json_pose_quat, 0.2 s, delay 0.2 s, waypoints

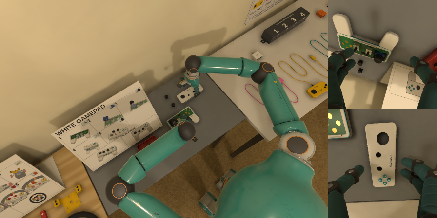R 600 -209 53, 1 0 -100, 99 -14 1, 68, tips 0 -43 145, 12 42 147, -12 42 146. L 488 -9 76, 36 -13 -93, -9 98 -17, 102, tips 0 60 146, 12 -59 146, -12 -59 146. Base. Camera 269 168 995, 34 -19 -92, -66 -74 -9
{"right": {"position": [0.600, -0.209, 0.053], "rotation": [0.003, 0.755, 0.656, 0.004], "gripper": 0.068, "thumb": [0.000, -0.043, 0.145], "index": [0.012, 0.042, 0.147], "middle": [-0.012, 0.042, 0.146]}, "left": {"position": [0.488, -0.009, 0.076], "rotation": [0.178, -0.058, 0.979, -0.076], "gripper": 0.102, "thumb": [0.000, 0.060, 0.146], "index": [0.012, -0.059, 0.146], "middle": [-0.012, -0.059, 0.146]}, "base": [0.000, 0.000, 0.000]}

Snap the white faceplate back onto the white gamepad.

{"right": {"position": [0.600, -0.208, 0.046], "rotation": [0.006, 0.755, 0.655, 0.006]}, "left": {"position": [0.479, -0.041, 0.071], "rotation": [0.294, 0.033, 0.953, -0.073], "thumb": [0.000, 0.060, 0.145], "index": [0.012, -0.058, 0.146], "middle": [-0.012, -0.058, 0.146]}, "base": [0.000, 0.001, 0.000]}
